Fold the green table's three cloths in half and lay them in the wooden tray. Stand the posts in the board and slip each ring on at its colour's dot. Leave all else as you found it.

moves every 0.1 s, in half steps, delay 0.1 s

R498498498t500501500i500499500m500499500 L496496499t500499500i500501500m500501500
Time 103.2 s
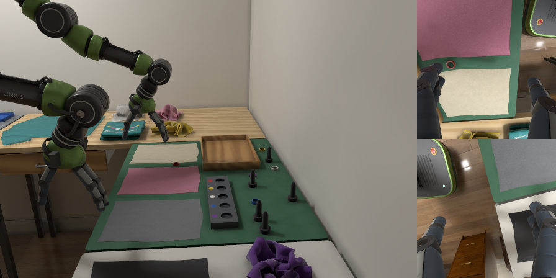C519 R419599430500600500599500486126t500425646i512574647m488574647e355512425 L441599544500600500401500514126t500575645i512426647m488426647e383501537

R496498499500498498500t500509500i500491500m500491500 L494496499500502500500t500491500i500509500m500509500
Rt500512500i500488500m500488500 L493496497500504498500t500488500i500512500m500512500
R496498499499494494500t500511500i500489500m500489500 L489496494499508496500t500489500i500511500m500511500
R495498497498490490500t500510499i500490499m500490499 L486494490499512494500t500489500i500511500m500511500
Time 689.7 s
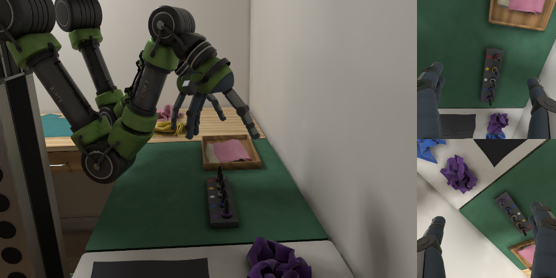C519 R504558428515599501415513551126t500424645i512575647m488574647e437579447 L489574507511599500599489508126t500575646i512426647m488426647e419582544

R493502507500498500500 L489496532
R493502507 L489496532
R491502507 L489496532
R491502509 L487496532500498500500
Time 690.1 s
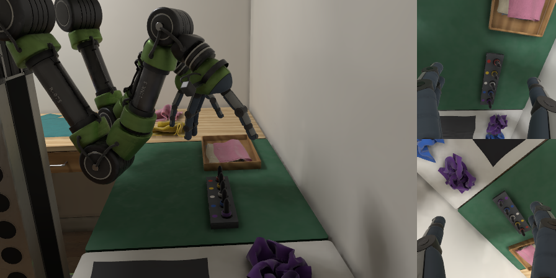C519 R503559429515599501414512550126t500424645i512575647m488574647e436580448 L488573511512599500599488508126t500575646i512426647m488426647e417583546

R491502509 L487496532
R493502509500498500500 L488496530
R493502507 L490496528
R495502507 L491496524
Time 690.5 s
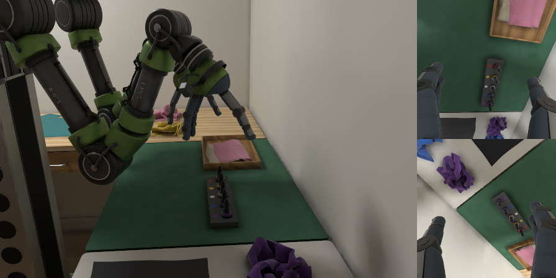C519 R502560430515599501414512550126t500424645i512575647m488574647e435580448 L486573517512599500599488509126t500575646i512426647m488426647e416584549

R495500505 L493498519
R495500505 L494498515
L496498511
hold
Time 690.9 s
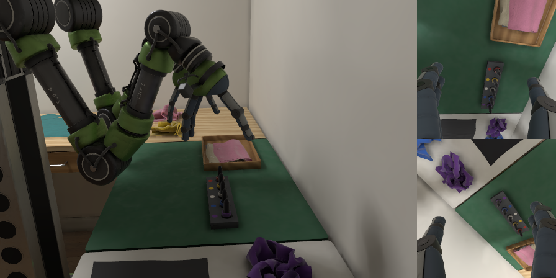C519 R502560431515599501414512549126t500424645i512575647m488574647e434581449 L485573520512599500599488509126t500575646i512426647m488426647e415585550

L497498505
hold
hold
hold
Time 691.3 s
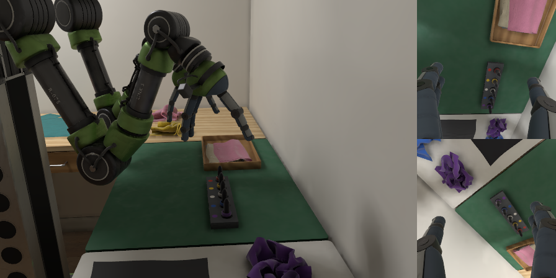C519 R502560431515599501414512549126t500424645i512575647m488574647e434581449 L485573520512599500599488509126t500575646i512426647m488426647e415585550

hold
hold
hold
hold
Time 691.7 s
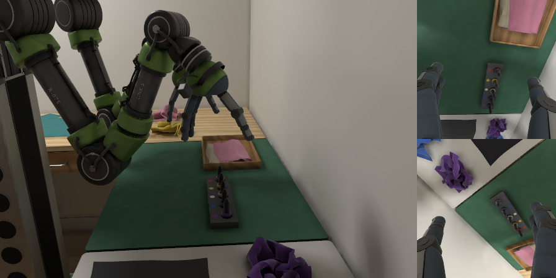C519 R502560431515599501414512549126t500424645i512575647m488574647e434581449 L485573520512599501599488509126t500575646i512426647m488426647e415585550

hold
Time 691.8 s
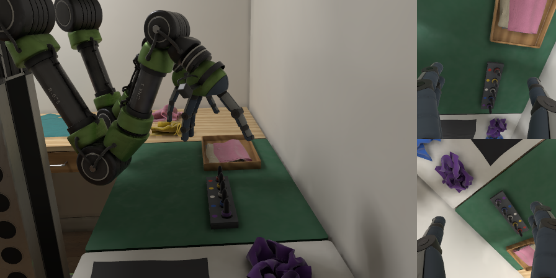C519 R502560431515599501414512549126t500424645i512575647m488574647e434581449 L485573520512599501599488509126t500575646i512426647m488426647e415585550

hold
hold
R498498502
done
